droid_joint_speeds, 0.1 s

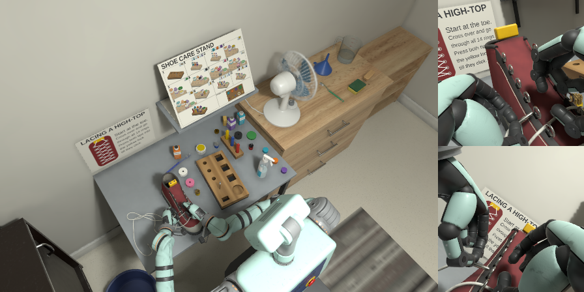R joints 43 12 -65 101 -20 -84 109, 509 90 109, 69 25 -68, 69 2 72, 6, tips 15 26 91, 15 53 92, 5 36 62. L joints 20 34 -16 113 61 -57 48, 519 127 89, 11 -62 -78, -96 12 -24, 0, tips 15 -31 91, 16 -44 92, 6 -37 56. Torso joints 233. Base. Camera -18 365 1505, 42 -36 -83, -62 -78 3

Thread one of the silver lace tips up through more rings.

[0.04, -0.08, 0.19, 0.15, 0.73, -0.33, -0.17, 0.93, 0.000, 0.000, 0.000, 0.000, 0.000, 0.000, 0.000, 0.000, 0.000, -0.06, -0.12, -0.03, 0.30, -0.72, -0.25, 0.15, 0.99, 0.000, 0.000, 0.000, 0.000, 0.000, 0.000, 0.000, 0.000, 0.000, -0.001, 0.000, 0.000, 0.00]
